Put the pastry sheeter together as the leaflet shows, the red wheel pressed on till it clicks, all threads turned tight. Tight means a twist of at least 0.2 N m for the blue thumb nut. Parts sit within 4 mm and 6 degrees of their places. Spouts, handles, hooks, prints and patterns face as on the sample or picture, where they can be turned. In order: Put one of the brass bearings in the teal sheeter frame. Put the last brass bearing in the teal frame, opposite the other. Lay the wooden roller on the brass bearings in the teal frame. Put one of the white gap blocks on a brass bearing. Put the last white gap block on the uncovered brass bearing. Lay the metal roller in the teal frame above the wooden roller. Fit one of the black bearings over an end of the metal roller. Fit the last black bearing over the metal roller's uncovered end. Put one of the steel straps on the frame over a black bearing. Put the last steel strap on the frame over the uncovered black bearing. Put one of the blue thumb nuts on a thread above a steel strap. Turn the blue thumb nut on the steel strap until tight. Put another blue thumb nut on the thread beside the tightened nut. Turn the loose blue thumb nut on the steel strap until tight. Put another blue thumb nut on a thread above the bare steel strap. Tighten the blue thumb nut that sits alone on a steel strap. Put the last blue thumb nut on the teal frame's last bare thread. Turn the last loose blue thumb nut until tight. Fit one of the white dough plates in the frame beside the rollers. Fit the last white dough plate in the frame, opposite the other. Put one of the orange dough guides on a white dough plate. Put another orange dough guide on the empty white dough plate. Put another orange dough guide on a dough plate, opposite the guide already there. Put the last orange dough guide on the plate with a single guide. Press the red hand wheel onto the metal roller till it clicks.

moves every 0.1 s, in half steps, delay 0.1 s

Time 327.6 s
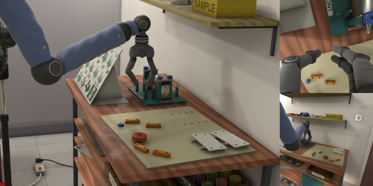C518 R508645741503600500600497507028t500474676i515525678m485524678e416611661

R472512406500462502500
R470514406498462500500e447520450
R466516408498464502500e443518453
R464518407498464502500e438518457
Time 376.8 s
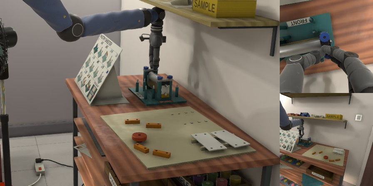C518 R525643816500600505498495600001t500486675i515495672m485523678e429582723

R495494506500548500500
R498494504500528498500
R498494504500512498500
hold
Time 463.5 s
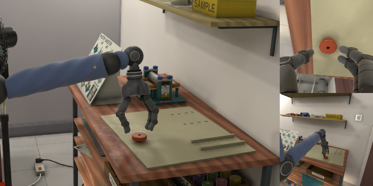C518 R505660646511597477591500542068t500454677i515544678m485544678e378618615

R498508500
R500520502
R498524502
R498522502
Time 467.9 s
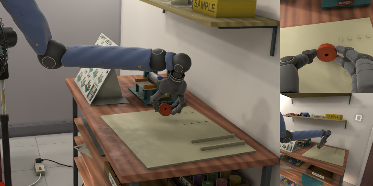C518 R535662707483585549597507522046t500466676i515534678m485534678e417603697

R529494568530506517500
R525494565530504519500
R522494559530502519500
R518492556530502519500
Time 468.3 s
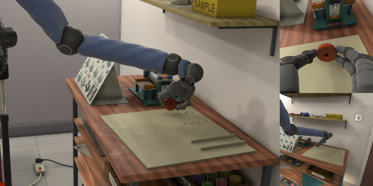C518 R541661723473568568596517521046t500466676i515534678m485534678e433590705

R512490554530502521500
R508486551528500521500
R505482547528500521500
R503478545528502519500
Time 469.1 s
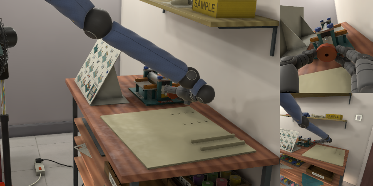C518 R545656745460524588589534531046t500466676i515534678m485534678e460571693

hold
R494494497
hold
hold
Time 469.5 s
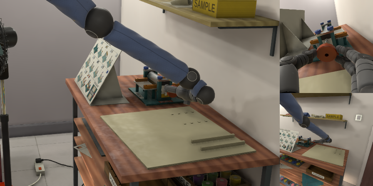C518 R545655746460523589589534532046t500466676i515534678m485534678e461570693

hold
hold
R494494497
R492492497
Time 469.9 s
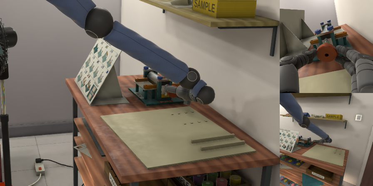C518 R545655746460523589589534532046t500466676i515534678m485534678e461570693

hold
hold
hold
R491494509
R485494523500502500500
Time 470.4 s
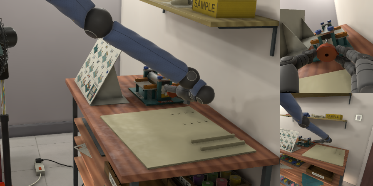C518 R545655745460523589589534532046t500466676i515534678m485534678e460571694

R483494530
R485494528500502500500
R488494521
R488496517
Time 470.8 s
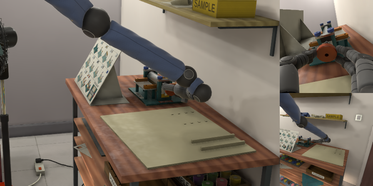C518 R543654751461523589589534530046t500466676i515534678m485534678e457571700

R491496511
R491494511
R491494513
R491496513
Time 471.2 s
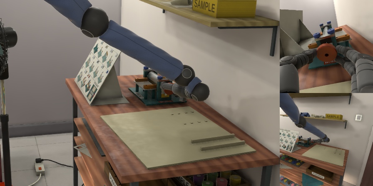C518 R542654754461523589589534530046t500466676i515534678m485534678e455571702

R491496511
R493496511
R492496513
R491496513
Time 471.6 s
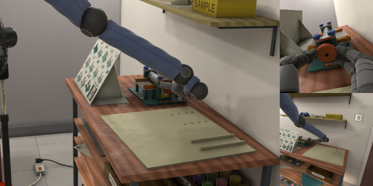C518 R541654757461523589589534530046t500466676i515534678m485534678e455571704

R491496511
R491496511
R493496509
R493496509
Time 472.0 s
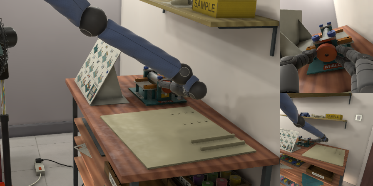C518 R540654760461523589589534530046t500466676i515534678m485534678e454571706

R491496511
R491496513
Rt500529491i500475493
hold
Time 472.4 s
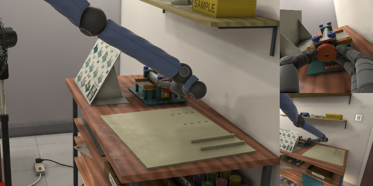C518 R540654760461523589589534530046t500466676i515534678m485534678e453571706

hold
R491496507
R494496501
R496496498
R497496494
R497496490
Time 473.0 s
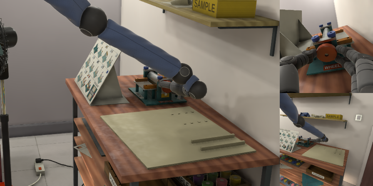C518 R540654760461523589589534531046t500466676i515534678m485534678e454571706

R499496488
R499496488
hold
hold
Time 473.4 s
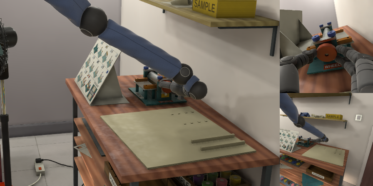C518 R540654759460522589589534531046t500466676i515534678m485534678e454571705

R496496496
R496496500t500522493i500481495m500481495
Rt500508498i500493499m500493499
Rt500499500i500501500m500501500
Rt500498500i500502500m500502500
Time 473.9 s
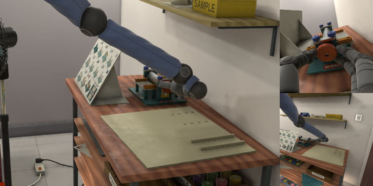C518 R540654759461522589589534531048t500465676i515535678m485535678e454571705

Rt500497500i500503500m500503500
Rt500497500i500504500m500504500
Rt500492500i500508500m500507500
Ri500506500
Rt500495500
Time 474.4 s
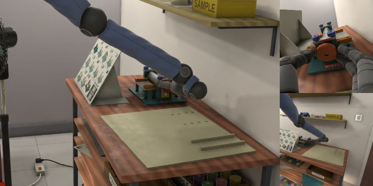C518 R540654759461523589589534530061t500458677i515542678m485541679e454571705

Ri500501500
R496496498
R499496488
R505496474
R508496463
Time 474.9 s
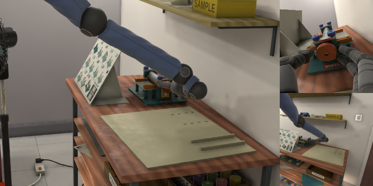C518 R540654758461523589589534530066t500455676i515543678m485544678e454571705

R511496457
R511496453
R514494447
R512494445
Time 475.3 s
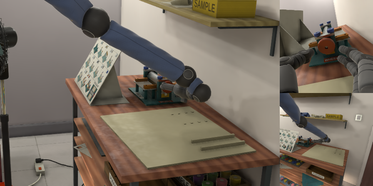C518 R544655750461523589589534530066t500455676i515543678m485544678e457571699

R515494441
R511494453
R508496465
R500496484
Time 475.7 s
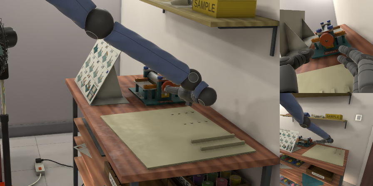C518 R547654738461523589589534530066t500455676i515543678m485544678e462571690

hold
hold
hold
hold
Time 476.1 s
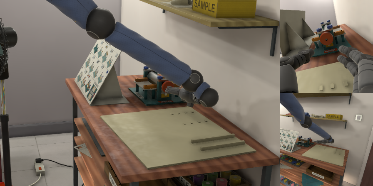C518 R548654737461523589589534530066t500455676i515543678m485544678e462570688

hold
hold
hold
hold
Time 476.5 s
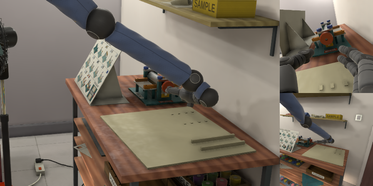C518 R548654736461523589589534530066t500455676i515543678m485544678e463570688

hold
hold
hold
hold
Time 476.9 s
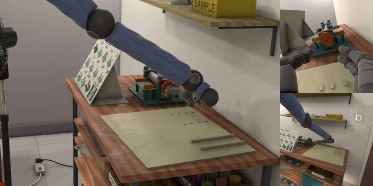C518 R548654737461523589589534530066t500455676i515543678m485544678e463570688

hold
hold
hold
hold
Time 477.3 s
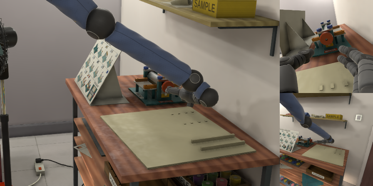C518 R548654737461523589589534530066t500455676i515543678m485544678e463570688

done
